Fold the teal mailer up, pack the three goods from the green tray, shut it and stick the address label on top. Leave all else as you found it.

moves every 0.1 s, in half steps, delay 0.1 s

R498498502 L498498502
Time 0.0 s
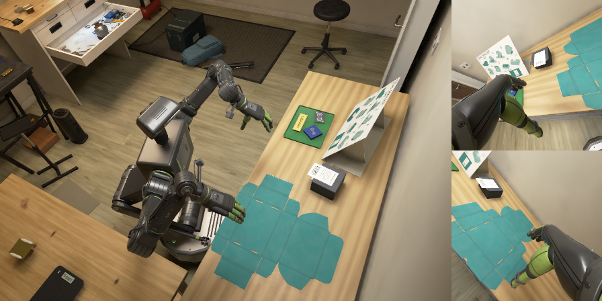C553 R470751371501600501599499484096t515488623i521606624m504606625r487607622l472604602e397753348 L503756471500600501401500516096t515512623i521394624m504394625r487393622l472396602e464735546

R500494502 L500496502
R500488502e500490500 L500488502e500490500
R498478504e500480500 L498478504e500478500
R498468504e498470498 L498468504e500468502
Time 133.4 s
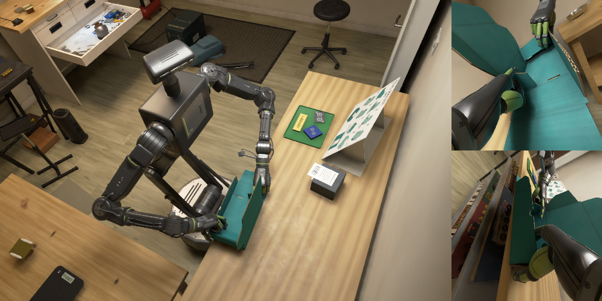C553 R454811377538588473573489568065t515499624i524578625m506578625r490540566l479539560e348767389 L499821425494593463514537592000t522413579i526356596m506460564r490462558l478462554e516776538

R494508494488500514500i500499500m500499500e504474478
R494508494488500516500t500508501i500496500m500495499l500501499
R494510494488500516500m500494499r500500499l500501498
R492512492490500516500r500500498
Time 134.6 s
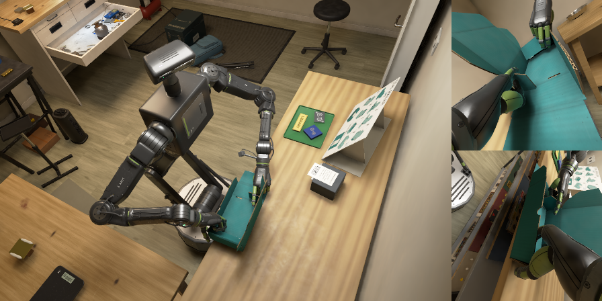C553 R452811375518588457572517567059t515507625i524579626m505582625r490540563l478540557e353757379 L499821425494593463514537592000t522413579i526356596m506460564r490462558l478462554e516776538

R492510492492500510500 Li501501502
Li500503504
R490510492494500506500 Li498509511
Li496511513
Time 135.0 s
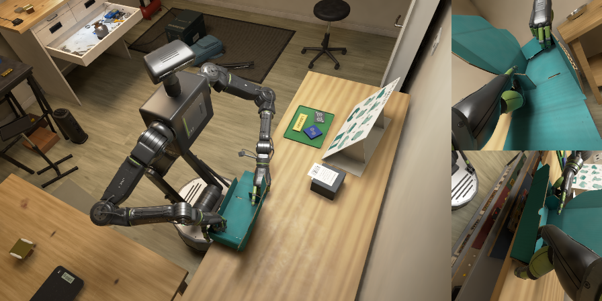C553 R452811375516588454571522567058t515507625i524578626m505582625r490540563l478540557e355756377 L499821425494593463514537592000t522413579i529353593m506460564r490462558l478462554e516776538

R492510492 Li494512513
hold
hold
hold
hold
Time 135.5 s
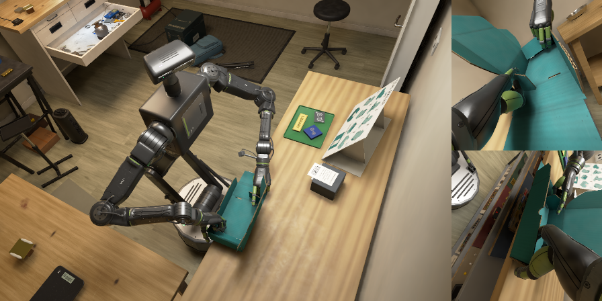C553 R452811375516588454571522567058t515507625i524578626m505582625r490540563l478540557e355756377 L499821425494593463514537592000t522414580i526358598m506460564r490462558l478462554e516776538

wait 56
R496508492504498508500
R498506490512498512500
R498504490516498514500
R500502490516496514500
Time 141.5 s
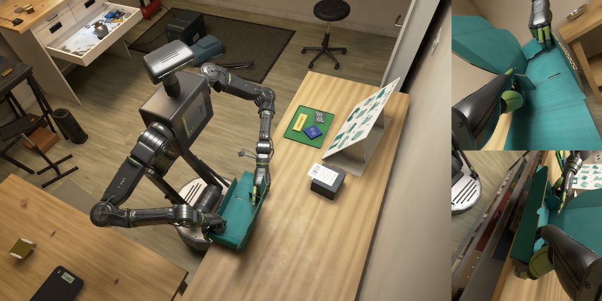C553 R452811375513591460570520569058t515507625i524578626m505581625r490540563l478540557e357753375 L499821424494593463514537592000t522414580i526358598m506460564r490462558l478462554e516776538

R500502490516496514500
R500500490516496512500
R500502492510498508500
hold
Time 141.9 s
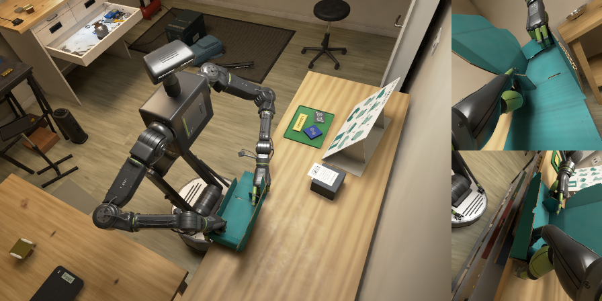C553 R452811374507596473566516573057t515507625i524578626m506581625r490540563l478540557e362750371 L499821424494593463514537592000t522414580i526358598m506460564r490462558l478462554e516776538

hold
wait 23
Rt502510500i497501500m498500501
Rt502514500i497490500m498490501
Ri497491501m498491502
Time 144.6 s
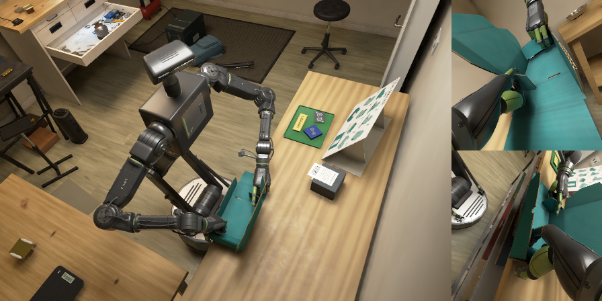C553 R452811374506596473566516573053t516512625i523578626m505581625r490540563l478540557e362750371 L499821424494593463514537592000t522414580i526358598m506460564r490462558l478462554e516776538

R498502496t501510499
Rt502512498
Rt502515497m500492499
Rt502515496
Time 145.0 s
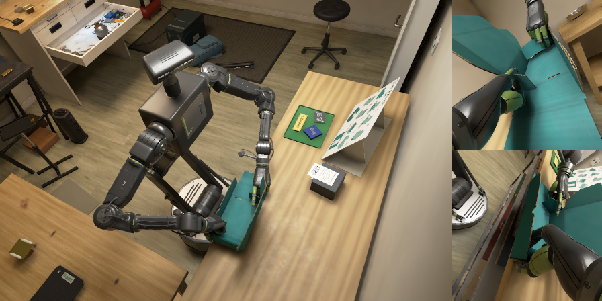C553 R452811374507596474566516574042t517520624i521576627m504579628r490540563l478540557e362750371 L499821424494593463514537592000t522414579i526358598m506460564r490462558l478462554e516776538

hold
hold
hold
L504514508
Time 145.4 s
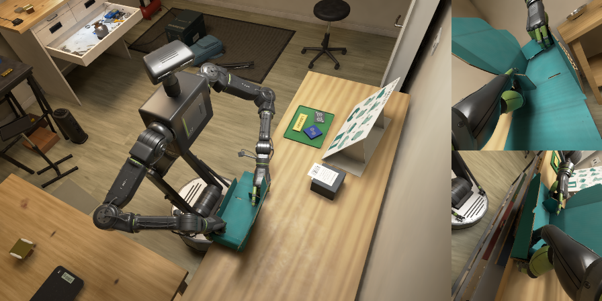C553 R452811374507596474566516574041t517522624i521576627m504579628r490540563l478540557e362750371 L499821424494593463514537592000t522414579i526358598m506460564r490462558l478462554e516776538

L504506508
L502506506
L502508504
hold
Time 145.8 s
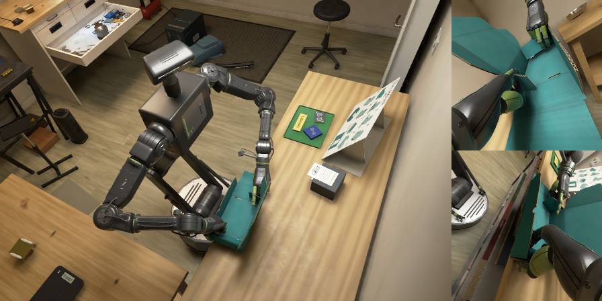C553 R452811374506596474566516574040t517522624i521576627m504578628r490540563l478540557e362750371 L499820425494593465514536592000t522414581i526360600m506460564r490462558l478462554e517775538

hold
Rt499499501i500502500m500501500
Rt499498502i500515500m500513500
Rt498498502i500517499m500514500
Ri499517498m500515499
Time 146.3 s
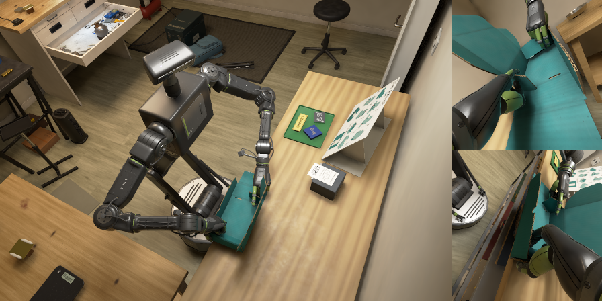C553 R452811374506596474566516574048t516519625i521581628m504583628r490540563l478540557e362750371 L499820425494593465514536592000t522414581i526360600m506460564r490462558l478462554e517775538

Rt499504500i500502499m500509499
Rt501507499i500494501m500499500
Rt501511498i500491501m500492501
hold
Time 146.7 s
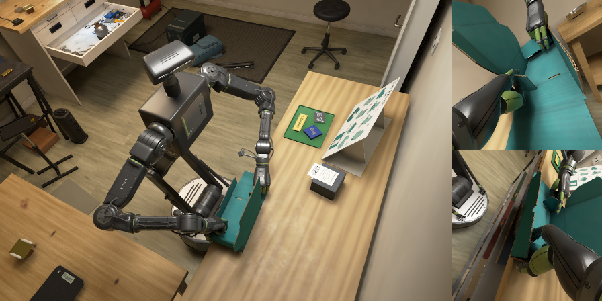C553 R452811373506596473566517573058t515520625i521589627m504595627r490541563l478540557e362750371 L499820425494593465514536592000t522414581i526360600m506460564r490462558l478462554e517775538

Rt500500499i500496500m500492500
Ri500493501m500489500
Ri501491500m500485499
Rt500501500i501491500m499484499
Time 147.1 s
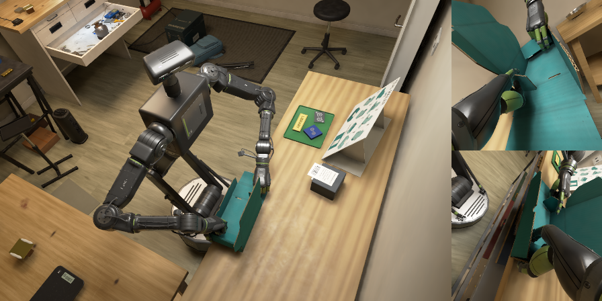C553 R452811373506596473566517573053t515520624i521585628m504589628r490541562l478540557e362750371 L499820425494593465514536592000t522414581i526360600m506460564r490462558l478462554e517775538

Ri500492500m499484498
Ri500496500
hold
Ri499500499m501497498
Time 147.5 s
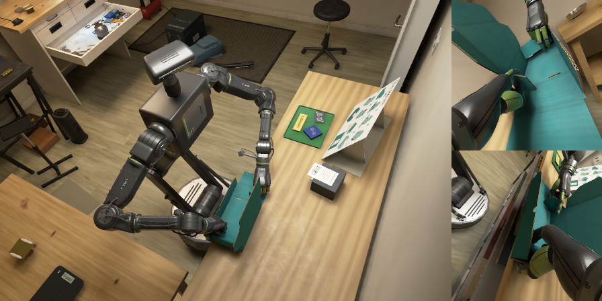C553 R452812374505596473566517574050t514518624i522581628m503584628r490541562l478540557e363750371 L499820425494593465514536592000t522414581i526360600m506460564r490462558l478462554e517775538

Rt502507500i499486498m501486497
Rt502510500
Rt503512500i500487499
Rt503515500
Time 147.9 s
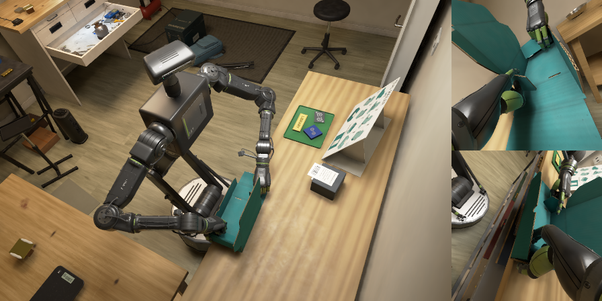C553 R452812373505596473566517574048t515518624i522579627m504584628r490541562l478540557e362750371 L499820425494593465514536592000t522414581i526360600m506460564r490462558l478462554e517775538

Rt504517499
Rt504520498i499489499m500487497
hold
hold
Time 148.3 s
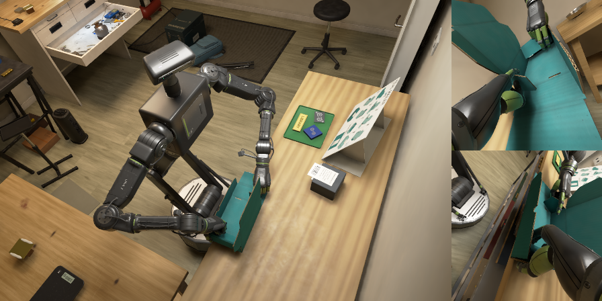C553 R452811373506596473565517574047t515521625i522580627m504585628r490541562l478540557e362750371 L499820424494593465514536592000t522414581i526360600m506460564r490462558l478462554e517775538

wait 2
Rt501500499i500511500m500515500
Rt501501499i499505501m500518500
Rt501501498m500518499
Rt500503498i499502500m500513498
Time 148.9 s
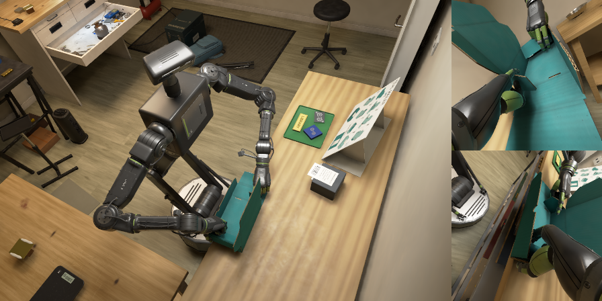C553 R452811373506596473565517574058t516520624i521586628m504599628r490541563l478540557e362750371 L499820424494593465514535592000t522414581i526360600m506460564r490462558l478462554e517775538

Rt501504499i500505500m500503500
Rt501506500i501505500m500498501
Rt501509500i501504500
hold
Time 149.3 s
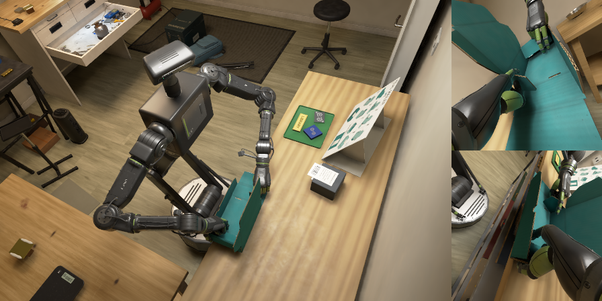C553 R452811373506596472566517573062t516520623i522591628m504604628r490541563l478540557e362750371 L499820424494593465514535592000t522414581i526360600m506460564r490462558l478462554e517775538

hold
Rt500499501i500507499m500499500
hold
Rt500500501i500506499
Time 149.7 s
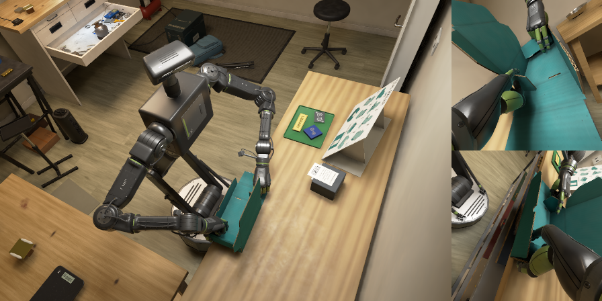C553 R452811373506596473566517573065t516520624i522596627m504602628r490541563l478540557e362750371 L499820424494594465514535592000t522414581i526360600m506460564r490462558l478462554e517775538

Rt501504500
hold
hold
R500496504506500494500e492488502
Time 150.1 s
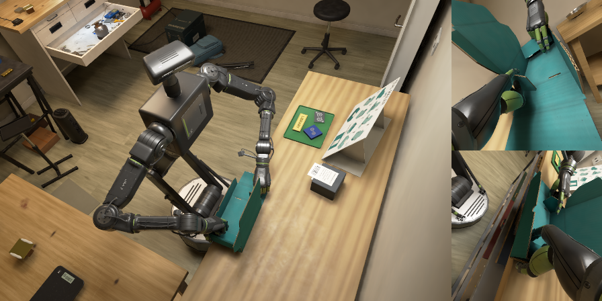C553 R452811373506596473566517573068t516519625i522600626m504602628r490541563l478540557e362750371 L499820424494594465514535592000t522414581i526360600m506460564r490462558l478462554e517775538

R500492504512498486500
R500492502514498482500
R498494502516498482500i500499501
R498494502516496482500
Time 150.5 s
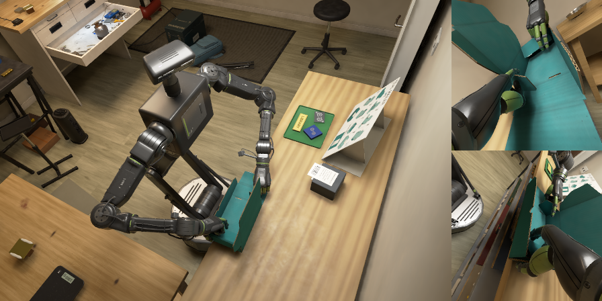C553 R452810374517597482566503575067t517519625i522600626m504602628r490541563l478540557e358753374 L499820425494593465514535592000t522414581i526360600m506460564r490462558l478462554e517775538

R500496502516496482500i501500500
R500496500516498482500i500501500
R500498500516498482500
R500500500516496482500
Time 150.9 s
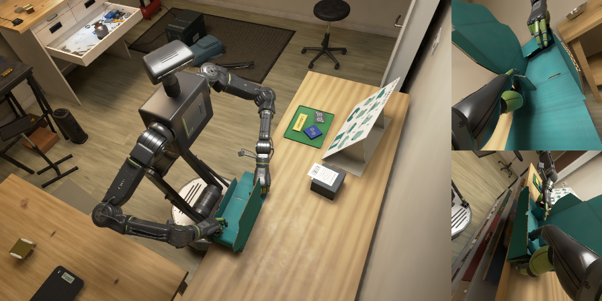C553 R452810374531595494563485576068t517517625i522599626m504602628r490541563l478540557e355762380 L499820424494594465514535593000t522414581i526360601m506460564r490462558l478462554e517775538

R500502498514496484500
R500502500510498490500
hold
hold
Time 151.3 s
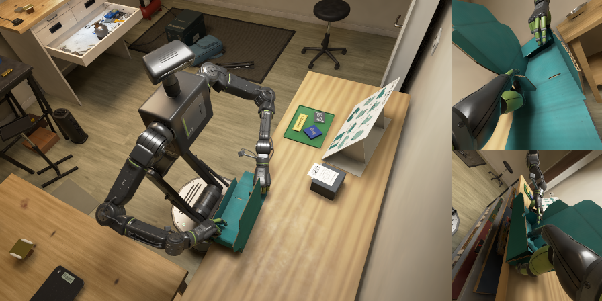C553 R452809373540592502559472576069t517517625i522600626m504602628r490541563l478540557e355766383 L499820425494594465514535593000t522414581i526360601m506460564r490462558l478462554e517775538

R502504506500500502500t500504500
R502504508500502504500t500501500 L502512506
R502502510t500499500i500501500
R502502510500502504500t500497500i500502499 L502514506
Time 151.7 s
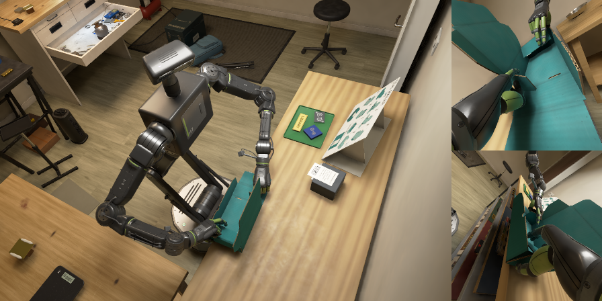C553 R452809374539592502560473575070t517516625i522600626m504602628r490541562l478540557e354766383 L499820424494593465514536592000t522414581i526360600m506460564r490462558l478462554e517775538

R502504510500502504500t501496500 L502516506
R500504510500502504500t500478499i501504499m501502499r500500502l500500501
R500502510500502504500t500475498i501506498m502503498r500500503 L502516506
R500502508500502504500i501505499m502503498l500500502 L502518506
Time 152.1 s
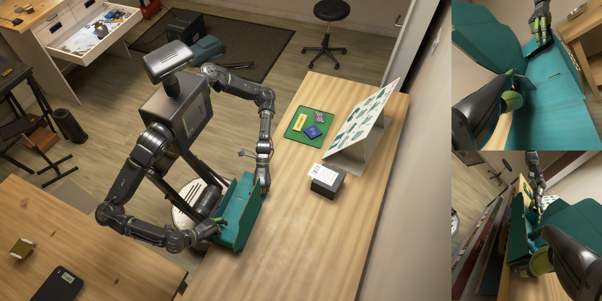C553 R452809375537593501562474574078t516508626i522599626m504602628r490541562l478540557e354766383 L499821424494593464514536592000t522414581i526360600m506460564r490462558l478462554e516775538

R500502506500502504500t499495499i501500500m501500498r500500504l501500501
R500502506500504504500t499502501i501499500m501496499r500500504l501500501 L502520506
R502502506500516508500r500500504
R504500504502528510500
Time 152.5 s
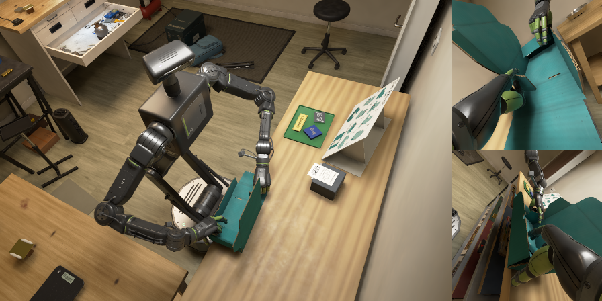C553 R452810376535594500565476572096t515491624i523601626m506602626r490541566l479540559e353764383 L499821424494593464514537592000t522414580i526359599m506460564r490462558l478462554e516775538

R504500504502532512500
R504502504502534512500r500499502e486478498
R504502504504534510500
R504502502504534510500r500499501
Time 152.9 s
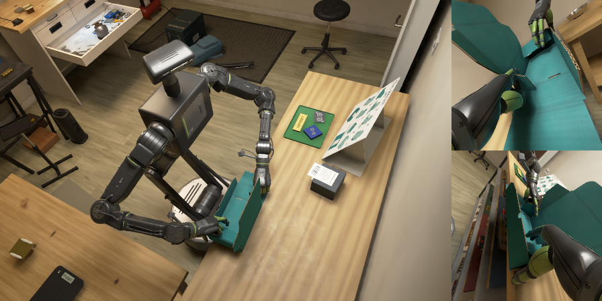C553 R453809377528596494580480556094t515492624i524601626m506601626r490541567l479540559e350761383 L499821424494593464514537592000t522414580i526359599m506460564r490462558l478462554e516775538

R506502502506536510500
R506502502506536508500r501499500
R506504500506536504500r501499499
R508504500506536502500t500501500
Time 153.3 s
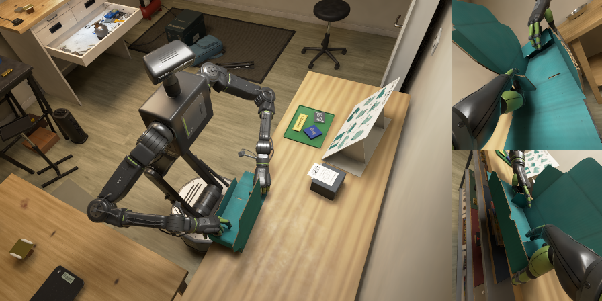C553 R454809377519598491594484530094t515492624i524601626m507601626r490540568l479540559e349759383 L499821424494593464514537592000t522414580i526359599m506460564r490462558l478462554e516776538

R508502500506534496500m500501500r500499499
R508500498506530490500
R506498496504520492500m497500499
hold
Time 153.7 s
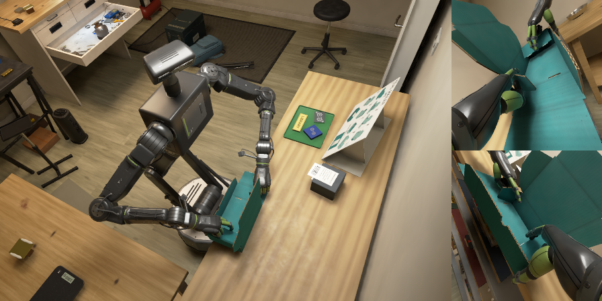C553 R455809377521597490598480507094t515493624i524601626m508602625r491540566l479540559e348765388 L499821424494593464514537592000t522414580i526359599m506460564r490462558l478462554e516776538

R502502498
Rr499500500
Rm499498501r499500500
R502502498502502494500
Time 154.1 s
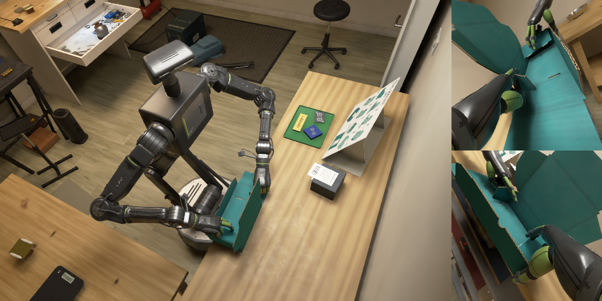C553 R456809377521597490598479506094t515493624i524601626m506602625r490540566l479540559e348766388 L499821424494593464514537592000t522414580i526359599m506460564r490462558l478462554e516776538

R504502498504502490500
R504500498504502490500
R504502498502502488500
R504502500502502488500m501500500
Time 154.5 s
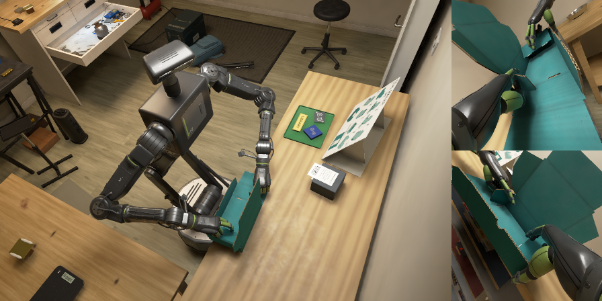C553 R456809377529595492596471504093t515493624i524601626m505600625r490540565l479540559e346767392 L499821424494593464514537592000t522414580i526359599m506460564r490462558l478462554e516776538

R504502500502502490500m501501500r500500501
R504502500502500494500
hold
R502502500502500498500
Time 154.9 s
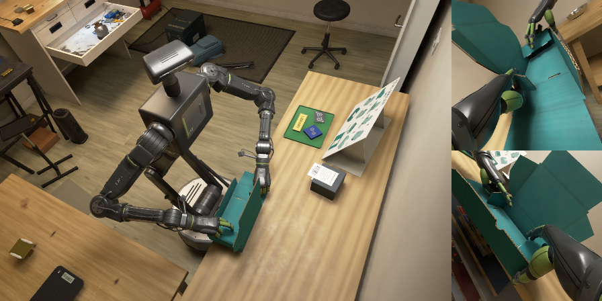C553 R457808377534594492594466503094t515492624i524601626m506601625r490540565l479540559e345768393 L499821424494593464514537592000t522414580i526359599m506460564r490462558l478462554e516776538

Rr500500502
hold
hold
R504502502504500496500
R504502502508498492500e498486494
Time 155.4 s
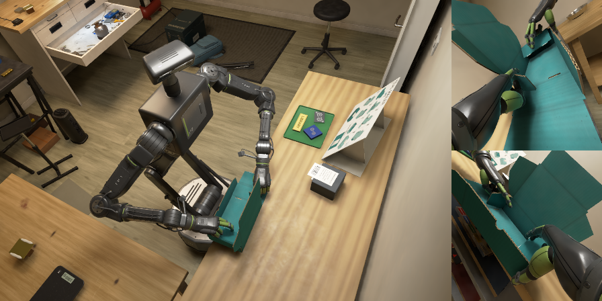C553 R457808377535593492594465503094t515492624i524601626m506601625r490540566l479540559e344768394 L499821424494593464514537592000t522414580i526359599m506460564r490462558l478462554e516776538

R504500502510498490500t499502501
R504500502510498492500
R504502500506500494500
Rt500504501
